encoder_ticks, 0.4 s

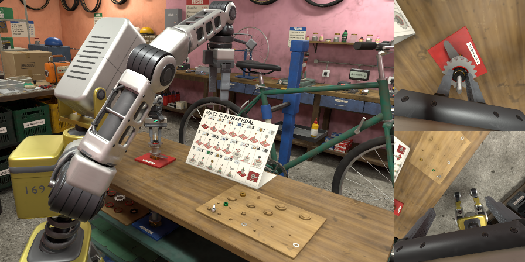R joints 150 -12 -132 39 -16 111 -138, 403 26 497, 0 0 -100, 0 -100 0, 110. L joints 30 89 -31 51 -90 89 -126, 286 712 119, 0 0 -100, -100 -3 0, 29. Torso joints 407. Base. Camera 153 -822 661, 21 93 -31, 98 -21 3
3755,1909,550,2490,1870,3315,477,110,2390,3060,1692,2634,1024,3057,610,29,407,0,0,2048

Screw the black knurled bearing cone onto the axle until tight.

3755,1909,550,2490,1870,3315,477,110,2387,3060,1696,2632,1025,3058,1104,29,407,0,0,2048
